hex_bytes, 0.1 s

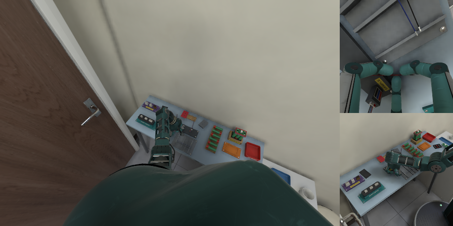R 34 824 409, 2 100 0, -100 2 1, 15, tips 0 -16 136, 14 8 136, -14 8 136. Base. Head -35 55. Camera 824, 0 82 57, 100 0 0

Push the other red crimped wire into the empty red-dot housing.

800800800800800800F66800800800800800800800800800800800800800800
